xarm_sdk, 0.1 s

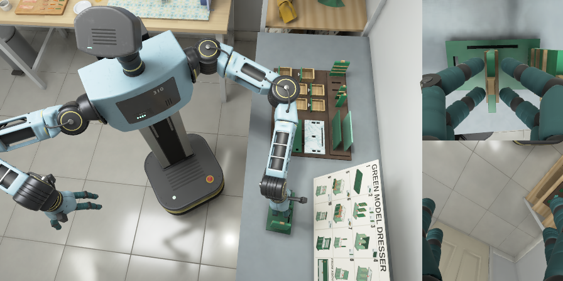R 315 -355 338, 0 0 -100, 0 100 0, 112, tips 19 -66 131, 19 66 131, -19 66 131, -19 -66 131. L 568 268 113, 16 22 -96, 75 -66 -2, 16, tips 19 16 130, 19 -16 131, -19 -16 131, -19 16 130. Base. Camera 711 -11 1261, -40 13 -91, 45 89 -7
right.set_servo_cartesian([315.0, -355.2, 337.9, 179.9, -0.1, -180.0])
right.set_gripper_position(850)
right.move_thumb(18.6, -65.8, 131.2)
right.move_index(18.6, 65.7, 131.2)
right.move_middle(-18.6, 65.7, 131.2)
right.move_ring(-18.6, -65.7, 131.2)
left.set_servo_cartesian([568.0, 267.9, 113.3, -178.8, -15.9, 48.5])
left.set_gripper_position(118)
left.move_thumb(18.7, 15.6, 130.3)
left.move_index(18.6, -16.1, 130.7)
left.move_middle(-18.6, -15.7, 130.7)
left.move_ring(-18.6, 15.6, 130.5)
base.move(0.0, 0.0, 0.0)

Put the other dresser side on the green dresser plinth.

right.set_servo_cartesian([314.9, -355.1, 337.9, 179.9, -0.1, -179.9])
left.set_servo_cartesian([567.8, 268.0, 138.7, -178.7, -15.8, 48.4])
left.set_gripper_position(126)
left.move_thumb(18.7, 16.1, 131.3)
left.move_index(18.6, -16.1, 130.6)
left.move_middle(-18.6, -15.9, 130.7)
left.move_ring(-18.6, 16.3, 131.4)
base.move(0.0, -0.1, 0.0)
